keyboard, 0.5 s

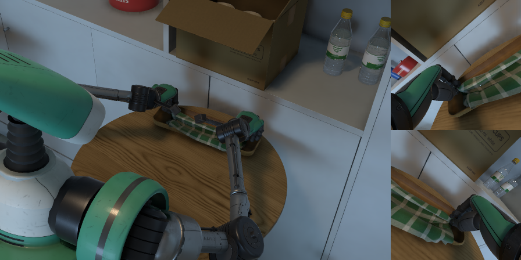R 181 1046 1161, 14 95 28, 42 -31 85, 0, tips 16 40 125, 23 52 126, 4 49 126, -13 47 122, -27 49 110. L -38 1045 1269, 14 95 28, -43 31 -85, 0, tips 12 -46 123, 26 -48 125, 5 -53 128, -13 -47 122, -28 -48 109. Base. Camera 1862, 2 66 75, 100 -3 0

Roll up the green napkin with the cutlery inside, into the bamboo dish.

R> a1 s2 i9 l4 L> f1 s2 i8 l4
